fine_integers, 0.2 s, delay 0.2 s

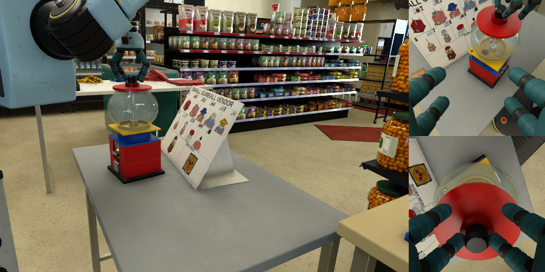R 351 -30 327, 0 0 -100, -67 74 0, 51, tips 19 -33 131, 19 34 131, -19 19 130, -19 -20 130. L 341 213 387, 27 -71 -65, -93 -36 0, 64, tips 19 40 131, 19 -40 131, -19 -40 131, -19 40 131. Base. Camera -263 -770 432, 77 56 -30, 60 -80 3
35141,-3036,32716,11278,-29313,36,5111,1870,-3331,13076,1857,3400,13115,-1857,1945,12968,-1857,-2022,13020,34143,21330,38738,20482,-14115,9441,6369,1897,4003,13106,1857,-3986,13091,-1857,-3953,13123,-1857,3956,13120,0,0,0

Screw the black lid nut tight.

34642,-2226,32769,4333,-31112,-33,5108,1870,-3315,13074,1857,3373,13113,-1857,449,12396,-1857,-422,12435,34058,21363,38764,20488,-14122,9447,6343,1896,3993,13105,1857,-3959,13090,-1857,-4005,13120,-1857,3983,13121,-1,3,0
